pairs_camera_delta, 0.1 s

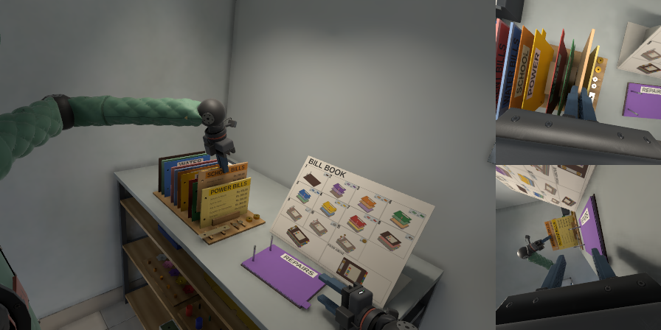R 188 307 763, -52 -20 83, 1 97 24, 49. L -82 12 1061, 14 83 54, 65 33 -68, 4. Base. Camera 605, 10 -93 -36

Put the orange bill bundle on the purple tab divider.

R: position x=+10 y=-38 z=-27 rotation rx=+1.5 ry=-0.6 rz=-0.7 | L: position x=+6 y=-49 z=-20 rotation rx=+0.1 ry=+0.0 rz=+0.0 grip=-4 | base forward=+0 left=+0 turn_left=+0.0
